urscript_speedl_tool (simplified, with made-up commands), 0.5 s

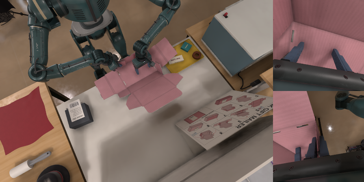R -148 926 479, 40 89 23, -50 0 87, 8. L 5 950 456, 8 99 -13, -84 0 -55, 80. Base. Camera 1826, -4 95 31, 100 4 0

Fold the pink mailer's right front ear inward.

right: speedl(in_tool([0.000, -0.030, -0.045, 0.01, -0.05, 0.05]), a=5)
right: rq_move(162)
left: speedl(in_tool([0.000, 0.000, 0.000, 0.00, 0.00, 0.00]), a=5)
left: rq_move(70)
set_base([0.000, 0.000, 0.000])
